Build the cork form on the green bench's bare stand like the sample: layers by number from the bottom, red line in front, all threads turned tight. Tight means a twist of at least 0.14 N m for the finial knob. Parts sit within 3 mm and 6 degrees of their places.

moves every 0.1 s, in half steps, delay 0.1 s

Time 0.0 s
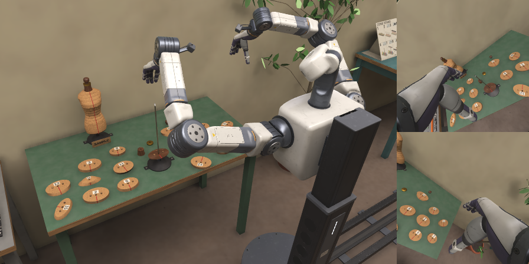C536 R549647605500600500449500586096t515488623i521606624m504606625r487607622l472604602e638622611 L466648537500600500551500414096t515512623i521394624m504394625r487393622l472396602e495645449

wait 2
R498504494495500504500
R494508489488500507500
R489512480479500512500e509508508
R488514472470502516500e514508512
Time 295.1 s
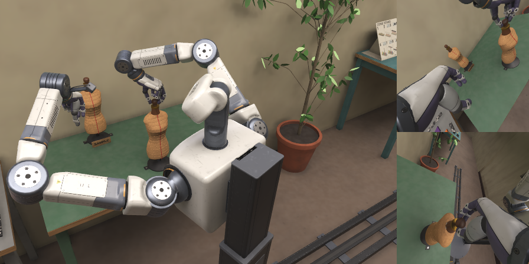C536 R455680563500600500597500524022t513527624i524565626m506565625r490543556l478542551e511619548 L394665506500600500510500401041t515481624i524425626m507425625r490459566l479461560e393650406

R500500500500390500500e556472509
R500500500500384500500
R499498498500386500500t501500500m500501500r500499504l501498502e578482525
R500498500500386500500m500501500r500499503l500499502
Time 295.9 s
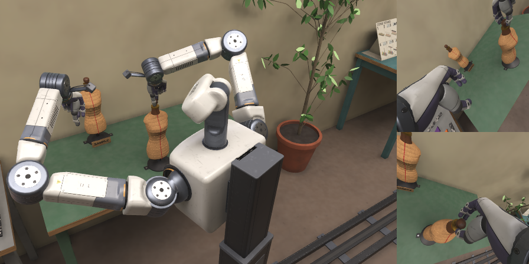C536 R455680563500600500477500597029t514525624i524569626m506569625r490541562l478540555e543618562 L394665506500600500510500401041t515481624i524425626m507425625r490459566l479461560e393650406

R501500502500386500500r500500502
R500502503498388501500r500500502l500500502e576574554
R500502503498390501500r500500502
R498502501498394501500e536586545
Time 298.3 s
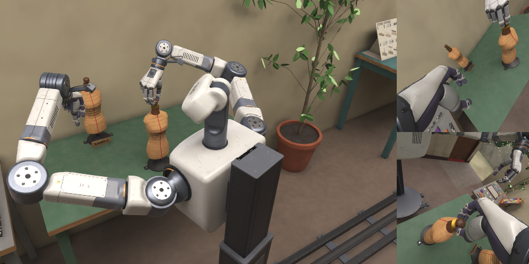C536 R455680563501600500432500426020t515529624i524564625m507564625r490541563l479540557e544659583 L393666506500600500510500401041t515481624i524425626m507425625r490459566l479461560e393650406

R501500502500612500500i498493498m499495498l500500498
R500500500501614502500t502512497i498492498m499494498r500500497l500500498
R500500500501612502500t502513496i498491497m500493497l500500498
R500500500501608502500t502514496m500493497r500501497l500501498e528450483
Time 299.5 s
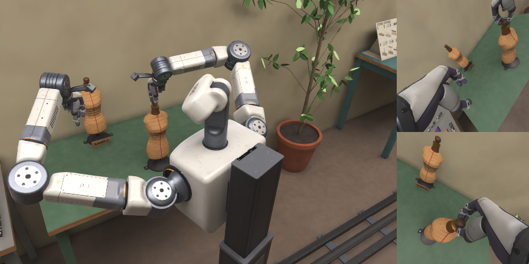C536 R456680563500600499486501599020t515529624i524563625m506564624r490542556l478542551e537630570 L393665506500600500510500401041t515481624i524425626m507425625r490459566l479461560e393650407

R500498500502616499500e415422412
R500498500500616500500e419444416
R501498502500616500500e423466426
R501498502500618500500e427490446
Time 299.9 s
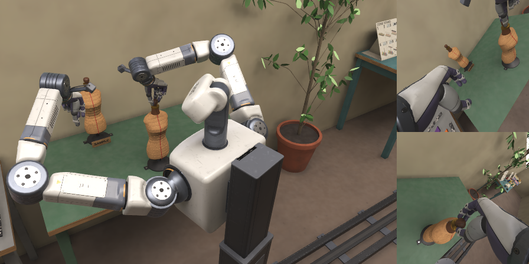C536 R456680563500600500562500579020t514528624i524563625m506563624r489542556l478542551e520618554 L393666506500600500510500401041t515481624i524425626m507425625r490459566l479461560e393650407

R501498502500618500500
R501498502500610500500e447520481
R501498502500574500500
R500498500500532500500t504516496m500495498r500501500
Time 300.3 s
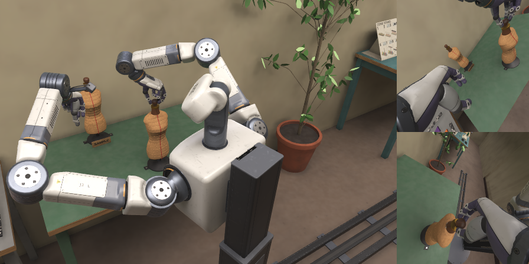C536 R456680563500600500598500518020t513528624i524563625m506564625r489542556l478542551e510620549 L393666506500600500510500401041t515481624i524425626m507425625r490459566l479461560e393650407

hold
Rt504513497i498494499m500495499
Rt503511497i498495499m500496499
R501498502500498500500t502506499i499497499m500498499
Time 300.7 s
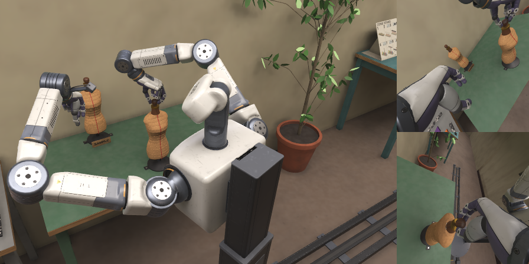C536 R455680563500600500599500516020t515528624i524564626m506564625r490543556l478542551e509621549 L394665506500600500510500401041t515481624i524425626m507425625r490459566l479461560e393650407

R500500500500492500500t500501500i500499499m500499499
R500500500500470500500t500498500i501501500m500502500e508486494
R500500500500432500500t500496500i501503500m500504500
R500500500500400500500
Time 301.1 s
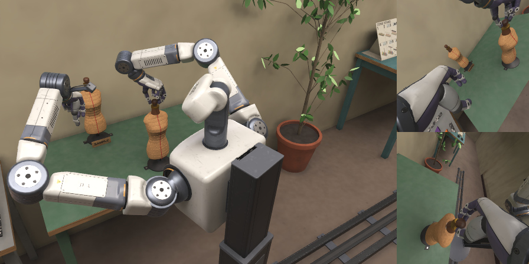C536 R455680563500600500593500537025t515526624i525565625m506566625r490543556l478542551e512618549 L394665506500600500510500401041t515481624i524425626m507425625r490459566l479461560e393649406

R500500500500386500500e563474512
R500500500500386500500t500500499i499502500r500499502l500499502
R500500500500388500500t500501500i499502500r500498506l500499503
R500500500500386500500m500501500r500499504l501497504e591498541
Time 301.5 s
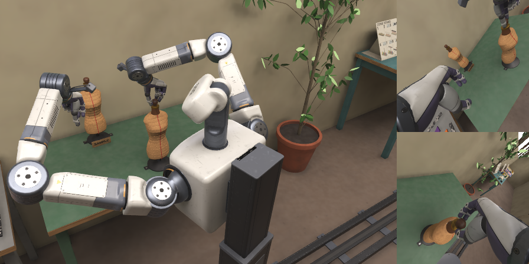C536 R455680563501600500538500592029t514524624i524568625m506568625r490542558l478541553e525615553 L394665506500600500510500401041t515481624i524425626m507425625r490459566l479461560e393650407

R500500500498386501500r501497504l501499505
R502498499498386501500r500498504e602526555
R503500500498388501500l500500503
R501500502500386500500r500500502e596556560
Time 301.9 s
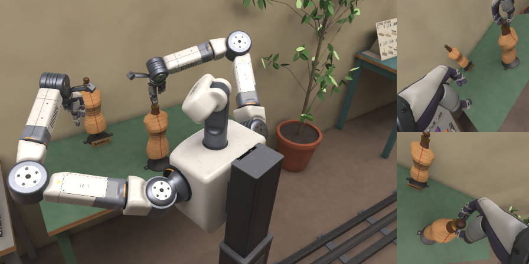C536 R455680563501600500460500592029t514525624i524569625m506569625r490539564l478539558e545619563 L394665506500600500510500401041t515481624i524425626m507425625r490459566l479461560e393650406

R500502500498386501500r500501502l500500501
R500502500498388501500l501500501e571574551
R500502503498394501500
R498500501498394501500t501500500e526594549
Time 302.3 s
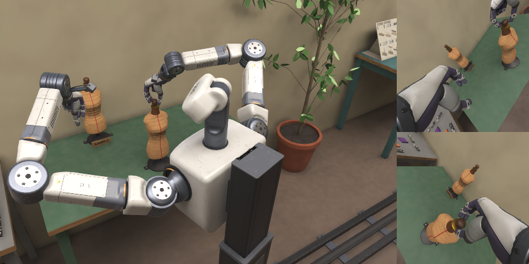C536 R456680563501600501407500537029t514525624i524569625m506569625r490540566l479539559e559633573 L394665506500600500510500401041t515481624i524425626m507425625r490459566l479461560e393650406

R498502501497394500500e497618554
R501504504497390500500e472620548
R501504504497388500500
R500502503497386500500
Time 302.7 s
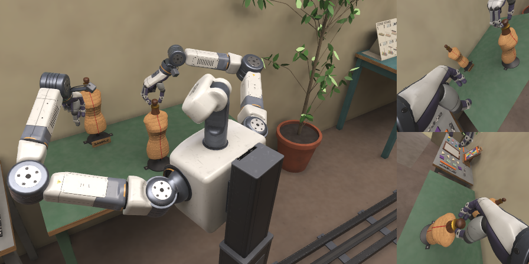C536 R456680563500600501407501464029t515525624i524569625m506569625r490540566l479539559e555654582 L394665506500600500510500401041t515481624i524425626m507425625r490459566l479461560e393650406

R499500498497384500500
R498500497497396500500
R498502497499434498500
R499502498499472498500
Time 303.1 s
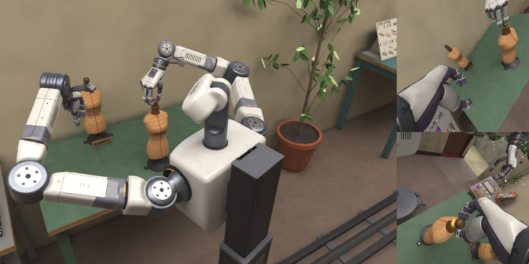C536 R455680563499600500451500413029t515525624i524569625m506569625r490540566l479539559e541659583 L393666506500600500510500401041t515481624i524425626m507425625r490459566l479461560e393650406

hold
hold
Rt500501500i500499500
R500502500t500505500i500495500m500496500
